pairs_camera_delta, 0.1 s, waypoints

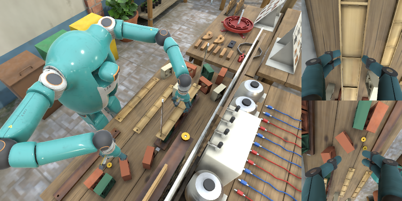R -170 266 829, 2 53 85, -97 -21 15, 50, tips 0 -34 145, 12 33 146, -12 33 146. L 188 43 1095, 4 63 78, -82 -43 39, 48, tips 0 32 145, 12 -33 146, -12 -33 146. Base. Camera 1049, -3 -60 -80

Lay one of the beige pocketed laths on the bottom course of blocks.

R: position x=+1 y=+0 z=+0 grip=-1 thumb thumb_x=+0 thumb_y=+1 thumb_z=+0 index index_x=+0 index_y=-1 index_z=+0 middle middle_x=+0 middle_y=-1 middle_z=+0 | L: position x=+0 y=+4 z=+5 rotation rx=+0.0 ry=+0.1 rz=-0.1 grip=-14 thumb thumb_x=+0 thumb_y=-22 thumb_z=-7 index index_x=+0 index_y=+19 index_z=-4 middle middle_x=+0 middle_y=+17 middle_z=-4 | base forward=+0 left=+0 turn_left=+0.0
